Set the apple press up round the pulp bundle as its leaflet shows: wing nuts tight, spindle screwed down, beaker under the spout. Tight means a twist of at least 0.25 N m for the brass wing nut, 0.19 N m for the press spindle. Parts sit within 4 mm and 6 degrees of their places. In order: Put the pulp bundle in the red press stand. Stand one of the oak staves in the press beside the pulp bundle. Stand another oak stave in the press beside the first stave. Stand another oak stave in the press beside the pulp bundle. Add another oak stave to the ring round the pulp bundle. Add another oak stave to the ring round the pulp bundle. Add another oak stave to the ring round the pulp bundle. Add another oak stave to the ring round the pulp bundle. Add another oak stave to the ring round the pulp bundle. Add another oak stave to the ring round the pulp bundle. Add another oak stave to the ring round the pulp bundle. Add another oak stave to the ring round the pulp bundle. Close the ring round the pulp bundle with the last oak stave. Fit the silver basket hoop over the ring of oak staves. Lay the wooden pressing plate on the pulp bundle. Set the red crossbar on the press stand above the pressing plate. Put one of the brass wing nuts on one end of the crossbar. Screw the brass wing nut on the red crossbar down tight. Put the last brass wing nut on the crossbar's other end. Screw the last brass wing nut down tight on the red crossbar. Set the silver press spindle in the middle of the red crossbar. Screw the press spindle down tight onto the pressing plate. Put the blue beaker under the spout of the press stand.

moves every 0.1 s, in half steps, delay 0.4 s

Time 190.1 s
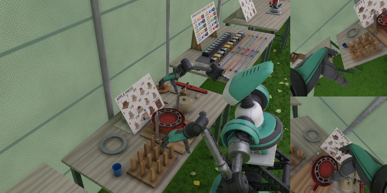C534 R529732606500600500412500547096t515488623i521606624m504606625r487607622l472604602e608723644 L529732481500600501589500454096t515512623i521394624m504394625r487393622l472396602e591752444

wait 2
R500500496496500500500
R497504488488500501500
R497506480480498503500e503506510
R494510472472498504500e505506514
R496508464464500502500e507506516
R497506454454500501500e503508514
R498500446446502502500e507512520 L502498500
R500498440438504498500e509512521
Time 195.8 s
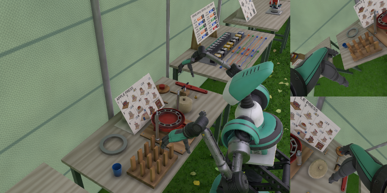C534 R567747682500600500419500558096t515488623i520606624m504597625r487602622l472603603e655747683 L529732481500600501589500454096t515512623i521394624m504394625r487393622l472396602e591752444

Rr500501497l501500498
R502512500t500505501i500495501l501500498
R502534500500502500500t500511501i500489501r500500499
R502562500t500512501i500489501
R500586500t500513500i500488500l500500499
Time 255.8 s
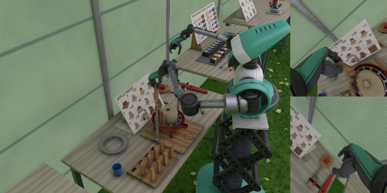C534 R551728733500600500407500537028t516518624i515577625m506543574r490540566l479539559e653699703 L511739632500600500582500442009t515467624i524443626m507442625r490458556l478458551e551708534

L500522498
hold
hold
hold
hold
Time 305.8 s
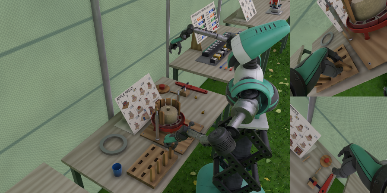C534 R551728733500600500407500537028t516518624i515577625m506543574r490540566l479539559e653699703 L529801550500600500582500443009t515466624i524442625m506441625r490459562l479461556e576710467

L505408518500496500500e507468489
L511402537500492500500e492472503
L518406559500488498500r499499498l500499499e471476520
L521416575500486498500e453482539
L524424585498482500500e436484559
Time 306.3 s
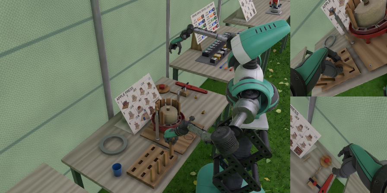C534 R551728733500600500407500537028t516518624i515577625m506543574r490540566l479539559e653699703 L529791550500600501582500443009t515466624i524442625m507441625r490459559l479460553e578706464

L526432590498480500500e429488571
L527436594500480500500e426482589
L527436596500480500500
L527436594500480500500
L529436594500480500500
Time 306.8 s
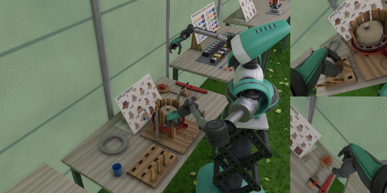C534 R551728733500600500407500537028t516518624i515577625m506543574r490540566l479539559e653699703 L534767567500600500589500454009t515466624i524442625m507441625r490458556l478459551e571700470

L527438594500482500500
L527436594500482500500e468468622
L527438594500480500500e478466624
L529440596500480500500e488468623
L528460592500482500500e498484620
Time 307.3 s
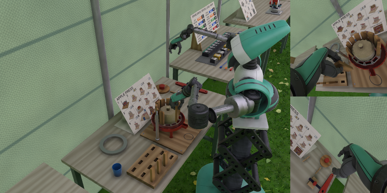C534 R551728733500600500407500537028t516518624i515577625m506543574r490540566l479539559e653700703 L541751591500600501595500470009t515466624i524442625m507441625r490458556l478459551e554696494

L524484587500482500500e505492606
L518526565500486500500
L511568537500492500500
L505582512
L500574500
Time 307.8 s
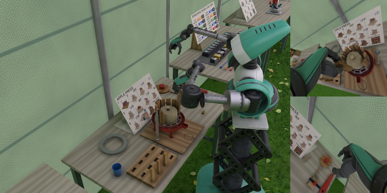C534 R551728733500600500407500537028t516518624i515577625m506543574r490540566l479539559e653700703 L548738614500600500599500486009t515466624i524442625m507441625r490458556l478459551e549689525

L500548498
L500524500
hold
hold
hold
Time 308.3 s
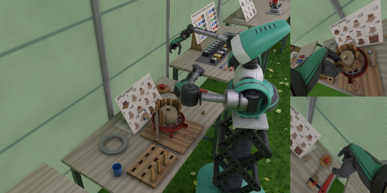C534 R551728733500600500407500537028t516518624i515577625m506543574r490540566l479539559e653699703 L550754621500600500600500491009t515466624i524442625m507441625r490458556l478459551e551695537

L498510500500498500500e500498504
L496526502500496500500e503506512
L498552502500496500500e503520510
L500568502e502530506
L502574500
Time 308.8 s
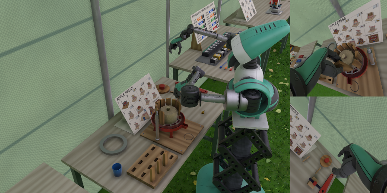C534 R551728733500600500407500537028t516518624i515577625m506543574r490540566l479539559e653699703 L550755621500600500600500491009t515466624i524442625m507441625r490458556l478459551e551697537

L500562498
L500544498
L500530498
L502524500
L502524500
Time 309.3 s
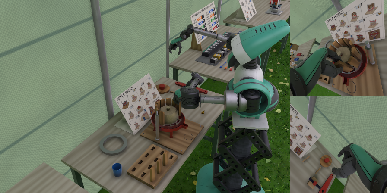C534 R551728733500600500407500537028t516518624i515577625m506543574r490540566l479539559e653700703 L550768622500600500600500493009t515466624i524442625m507441625r490458556l478459551e551702539

L500524500
L500522500
L500514500
hold
hold
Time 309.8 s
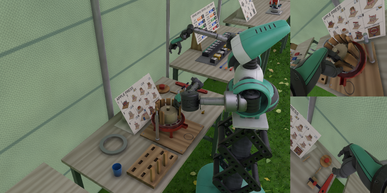C534 R551728733500600500407500537028t516518624i515577625m506543574r490540566l479539559e653699703 L550778622500600500600500493009t515466624i524442625m507441625r490458556l478459551e552707540

hold
Lt501493498i499504499m500504499
L500502500t500499500i500501500m500501500
L500500500t500501500i500499500m500499500
Lt500501500i500498500m500498500
L500498500t500502500i500497500m500497500
L500494500t500502500i500497500m500497500
L500472498t500507500i500492500m500493500r500500503l500501502e496478496
L500446498r500501504l500502505
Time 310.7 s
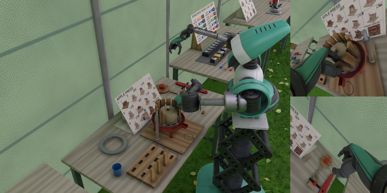C534 R551728733500600500407500537028t516518624i515577625m506543574r490540566l479539559e653699703 L550780622500600500600500493011t515467624i524441626m507441625r490458556l478459551e552709540

L497416492r500502508l500501504
L493404480500502500500
L482418449500510500500l501500502e485454431
L472450418500516500500r500500502e487462397
L465486394498518498500r500500502l500500502e495478376
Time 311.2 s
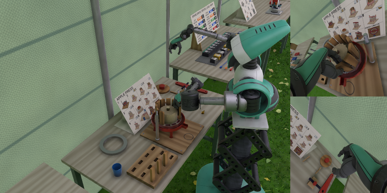C534 R551728733500600500407500537028t516518624i515577625m506543574r490540566l479539559e653700703 L550775622500600500600500493025t514473624i524433626m507433625r490458558l478460553e552705540

L460510386498520498500l500500502e507490365
L462524386500520500500e519496362
L462528388500520500500e531502366
L462526390500520500500l501500501e545502367
L460526388500520500500e559502370
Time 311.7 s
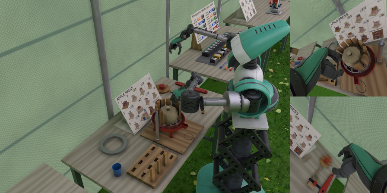C534 R551728733500600500407500537028t516518624i515577625m506543574r490540566l479539559e653700703 L545759607500600500599500484028t514475624i524432626m507432625r490460565l479460557e549696521

L462528388500520500500l500501501e568504381
L464528386500520500500e577506392
L462528388500520500500e581506402
L460526388500520500500e584508416
L460530390500518500500e580508432
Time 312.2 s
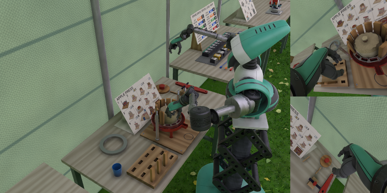C534 R551728733500600500407500537028t516518624i515577625m506543574r490540566l479539559e653699703 L536765582500600500595500469028t514475624i524432626m507432625r490460566l479460559e558696487

L463540394500518500500e570504445
L469560406500516500500
L473578424500514500500
L483592451
L490594477500504500500
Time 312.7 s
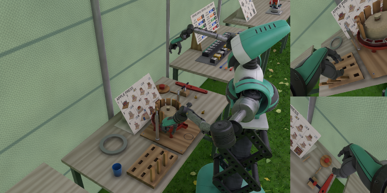C534 R551728733500600500407500537028t516518624i515577625m506543574r490540566l479539559e653699703 L526772554500600500588500453028t514475624i524432626m507432625r490460566l478461560e578698464

L500582494t501500500
L502560500
L502532502
hold
hold
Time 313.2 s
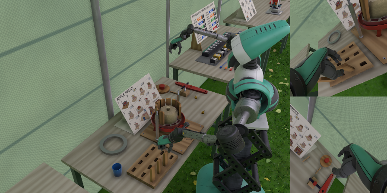C534 R551728733500600500407500537028t516518624i515577625m506543574r490540566l479539559e653699703 L519792535500600500582500443028t514475624i524432626m507432625r490460566l478461560e582701461

hold
L498500500t500495500i500506500m499505500
L496500500
L496500500t500495500i500506500m500505500
Lt500496500i500506500m500505500
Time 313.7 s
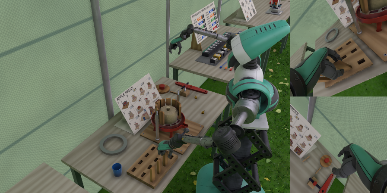C534 R551728733500600500407500537028t516518624i515577625m506543574r490540566l479539559e653699703 L520801535500600500582500443028t515475624i524432626m507432625r490460566l478461560e579704463

Lt500496500i500506500m500505500
Lt500496500i500506500m500505500
Lt500498500i500505500m500505500
Li500503499m500501499
Lt500492498i499504498m500502498r500500499l501500499
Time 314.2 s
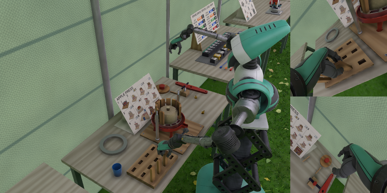C534 R551728733500600500407500537028t516518624i515577625m506543574r490540566l479539559e653699703 L519801535500600500582500443014t515469624i524440626m506439625r490460566l478461560e579705463

Lt501486495i498506497m500504497r500500497l501500497
Lt502483494i498508497m500507497
Lr500500497l501500497
Lm499507497r500500497l501499497
L500494500
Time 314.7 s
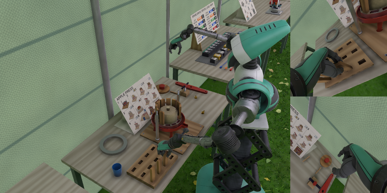C534 R551728733500600500407500537028t516518624i515577625m506543574r490540566l479539559e653699703 L519801535500600500582500443010t515468625i524443626m506442625r490460566l479461559e579704463

L500476500i498509497r500500497l500500498
L500452500r500499497l500500498
L502426504
L505408514
L512400533r500499498l500499498e511470491
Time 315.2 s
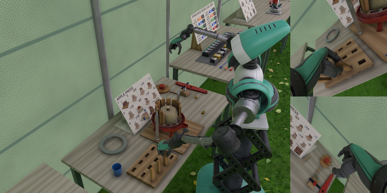C534 R551728733500600500407500537028t516518624i515577625m506543574r490540566l479539559e653700703 L519800535500600500582500443009t515467624i524443626m506442625r490460561l479460555e579704463

L520402555e496474502
L527412574
L530424588r500499499l500499499
L533432596
L535436598
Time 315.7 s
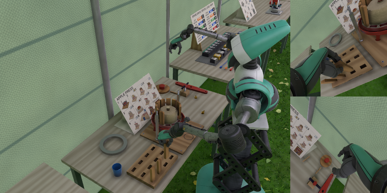C534 R551728733500600500407500537028t516518624i515577625m506543574r490540566l479539559e653699703 L520782538500600500582500443009t515467624i524443626m506442625r490459558l479460553e584699459

L535440598r499499499e438468556
L535440598
L535438598
L535438598
L535438598500502500500
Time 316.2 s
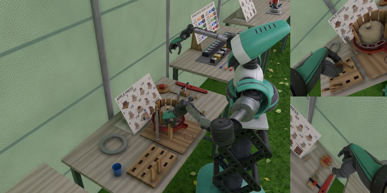C534 R551728733500600500407500537028t516518624i515577625m506543574r490540566l479539559e653699703 L528762561500600500582500443009t515467624i524443626m506442625r490458556l478459551e575694466

L535438598e454460595
L535440600e461458601
L535446598e469460604
L535470594500500500500
L530500584
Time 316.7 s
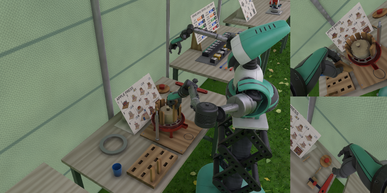C534 R551728733500600500407500537028t516518624i515577625m506543574r490540566l479539559e653700703 L537747586500600500582500443009t515467624i524443626m506442625r490457556l478459551e560686484

L520546557
L510578527e487532541
L502586506
L500568500
L500534498
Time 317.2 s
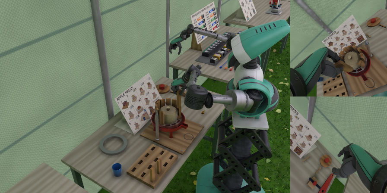C534 R551728733500600500407500537028t516518624i515577625m506543574r490540566l479539559e653699703 L545739607500600499582500443009t515467624i524443626m506442625r490457556l478459551e552679509

L502512498
L502500500
hold
hold
L498510502502498500500
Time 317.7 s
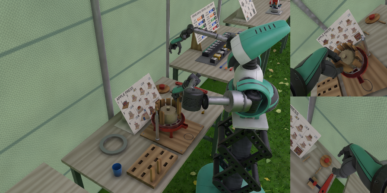C534 R551728733500600500407500537028t516518624i515577625m506543574r490540566l479539559e653700703 L546755611500600500582500443009t515467624i524443626m506442625r490457556l478459551e550686515

L496526504502496502500
L498552504502496502500
L500568502e495532514
Re500496500 L500572500e497532514
L500560500
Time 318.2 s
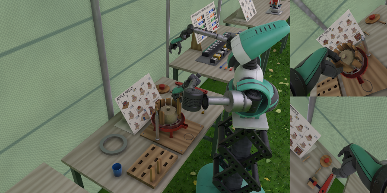C534 R551728733500600500407500537028t516518624i515577625m506543574r490540566l479539559e653700703 L546757612500600501582500443009t515467624i524443626m506442625r490457556l478459551e550687515

L500542500
L502532498
L500524500
L500522500
L500524500
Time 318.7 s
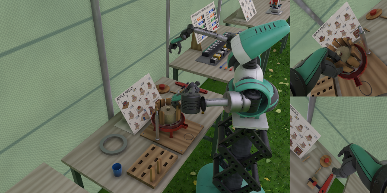C534 R551728733500600500407500537028t516518624i515577625m506543574r490540566l479539559e653699703 L546772612499600501583501444009t515467624i524443626m506442625r490457556l478459551e549694518

L500522498
L500514500
hold
L502500500
hold
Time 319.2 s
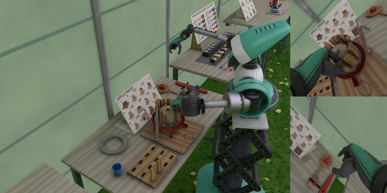C534 R551728733500600500407500537028t516518624i515577625m506543574r490540566l479539559e653699703 L546779612499600501583501444009t515467624i524443626m506442625r490457556l478459551e549699519

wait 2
L500502500t501489497i499507497m500505498
Lt500496499i500502499m500502499
Lt500501500i500499500m500499500
Lt500501500i500498500
L500500500t500502500i500498500m500498500
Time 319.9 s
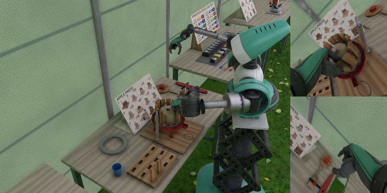C534 R551728733500600500407500537028t516518624i515577625m506543574r490540566l479539559e653699703 L546780612499600501583502444009t515467624i524443626m506442625r490457556l478459551e549700519

L500494500t500502500i500498500m500497500
L500474500t500506500i500493500m500494500r500501501l500501501e500482500
L500450498t500506500i500491500m500492500r501503503e499466492
L495426492t500504500r500502506l500501504e500454478
L491420479e504456464
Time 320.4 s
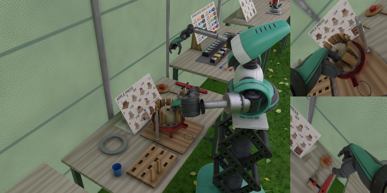C534 R551728733500600500407500537028t516518624i515577625m506543574r490540566l479539559e653699703 L546780612499600501583501444013t515469624i524441626m506440625r490457556l478459551e549700519

Re500498500 L481438451r500500503l501501506e510462439
L471468422r500500502e518476411
L461496402500500498500r500500502l500500503e525488398
L459514395r500500502l500500502e533502394
L459522395r500500502e539508397
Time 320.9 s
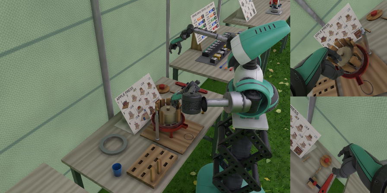C534 R551729733500600500407500537028t516518624i515577625m506543574r490540566l479539559e653700703 L545765609499600501583502444028t515475624i524432626m506432625r490460561l478460554e549692515

L457514397498502500500r500500502e547504401
L459518397r500500502l501500501e552506408
L459516395e558510414
L459516395e561508422
L459518395e561510432
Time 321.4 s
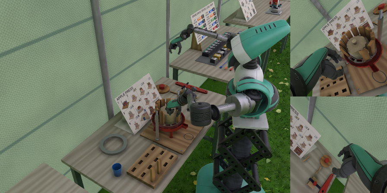C534 R551728733500600500407500537028t516518624i515577625m506543574r490540566l479539559e653699703 L535766585499600502583501444028t515475624i524431626m506432625r490460564l478461559e556690491

L459520397e562512438
L457516397e564520443
L457518395
L459520395
L459526397500502500500
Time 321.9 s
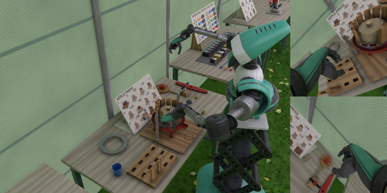C534 R551728733500600500407500537028t516518624i515577625m506543574r490540566l479539559e653699703 L525770561500600501582501443028t515475624i524431626m506432625r490460566l479461560e570692470

L461536402
L466556414
L473576432498500500500
L483586459
L493586482e475524516
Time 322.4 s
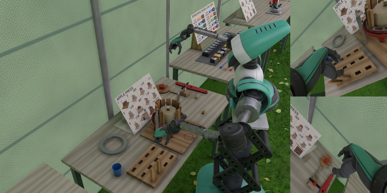C534 R551728733500600500407500537028t516518624i515577625m506543574r490540566l479539559e653699703 L514776533500600501582501443028t515475624i524431626m506432625r490460566l479461560e585696459

L498572496e477526516
L500556500e483524513
L500528500
hold
hold
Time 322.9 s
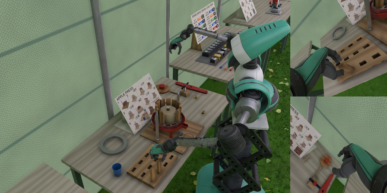C534 R551728733500600500407500537028t516518624i515577625m506543574r490540566l479539559e653699703 L509793521500600500582500443028t515475624i524431626m506432625r490460566l479461560e583700460

hold
hold
Lt500495500i500506500m500504500
L500500500
Li500506499m500504500
Lt500496500i500507499m500505500
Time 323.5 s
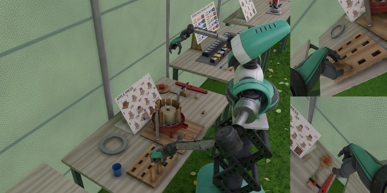C534 R551728733500600500407500537028t516518624i515577625m506543574r490540566l479539559e653699703 L509801521500600500582500443028t515475624i524431626m506432625r490460566l479461560e581703462

Lt500496500i500506500
Lm500505500
Lt500501500i499500500m500505500
Lm500505500
Lt500498500i500502500m500500499
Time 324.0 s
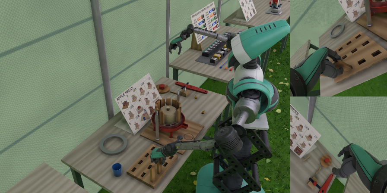C534 R551728733500600500407500537028t516518624i515577625m506543574r490540566l479539559e653699703 L509801521500600500582500443015t515469624i524440625m506438625r490460566l479461560e581703462

Lt501491498i500505499m500501499r500500499l500500499
Lt502485496i499507498m500503498r500500497l500500497
Lt502484495i498508497m500506498
Lm499507497r500500497
Li498509497r500500497l501499498
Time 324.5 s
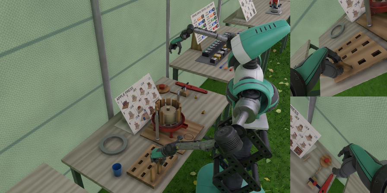C534 R551728733500600500407500537028t516518624i515577625m506543574r490540566l479539559e653699703 L509801521500600500582500443012t515469625i524442626m506442625r490460566l479461560e581703462

L500488500l501499498
L500466500r500500497l501499498
L500440504r500500497l500500498
L503418508500502500500
L507408522500504500500r500499497l500500498
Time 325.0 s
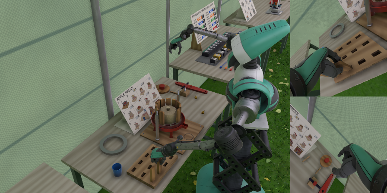C534 R551728733500600500407500537028t516518624i515577625m506543574r490540566l479539559e653699703 L509801521500600500582500443009t515467624i523443626m506442625r490460562l479460556e581703462

L515404541500508500500
L520410565500512498500
L526422580500514498500t501485495r500499499l500499498
L530434590500516498500
L533440594500518500500e465480520
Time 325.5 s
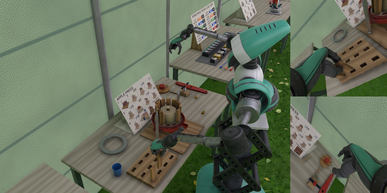C534 R551728733500600500407500537028t516518624i515577625m506543574r490540566l479539559e653699703 L510783523499600500581501441009t515467624i523443626m506442625r490459558l479460553e587700458

L533442596500518500500r499498499
L533444596500518500500
L533446596500518498500
L533444596502518500500
L533444596502516500500e449472548
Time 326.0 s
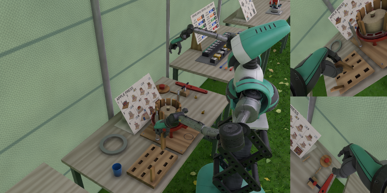C534 R551728733500600500407500537028t516518624i515577625m506543574r490540566l479539559e653699703 L517765544499600500573500431009t514467624i523443626m506442625r490458556l478459551e584697460

L533446596500516500500e450468554
L533444596500518500500e450468560
L533444598500518500500e452470563
L533446598502518500500e455470571
L533450598500518498500e457468577
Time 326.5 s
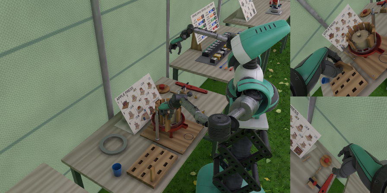C534 R551728733500600500407500537028t516518624i515577625m506543574r490540566l479539559e653699703 L525752568500600500562500421009t514467624i523443626m506442625r490457556l478459551e572691469

L533466594500518498500e463474573
L530492586502516500500
L522532565502512500500
L513570537
L505586514
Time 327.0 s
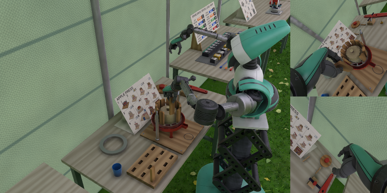C534 R551728733500600500407500537028t516518624i515577625m506543574r490540566l479539559e653699703 L533739593500600499549499413009t514467624i523443626m506442625r490457556l478459551e560683486

L502578502
L500550498e496514504
Le498504504
Re500500500
L502498500
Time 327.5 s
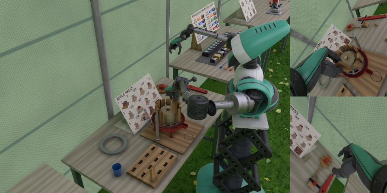C534 R551728733500600500407500537028t516518624i515577625m506543574r490540566l479539559e653699703 L538751605501600499542499409009t514467624i523443626m506442625r490457556l478459551e554686499

hold
L502506498
L500512502
L502524506500496500500
L502548506
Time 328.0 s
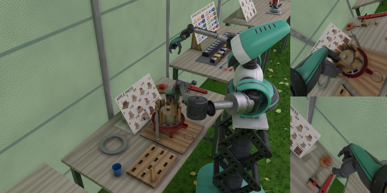C534 R551728733500600500407500537028t516518624i515577625m506543574r490540566l479539559e653699703 L537755605500600500542500409009t514467624i523443626m506442625r490457556l478459551e553687499

L502566502
L500570500
L500560500
L500544500
L502530500
